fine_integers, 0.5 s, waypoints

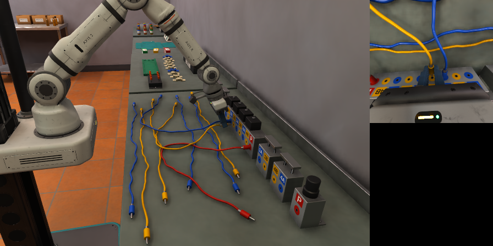R 681 -8 895, 33 -2 -94, 6 100 0, 13. Base. Camera 303 -938 1377, 20 88 -44, 98 -22 1
68139,-817,89503,809,28024,-201,1297,0,0,0

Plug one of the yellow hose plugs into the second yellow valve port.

70498,-950,89548,822,28030,-200,0,-2,0,-1
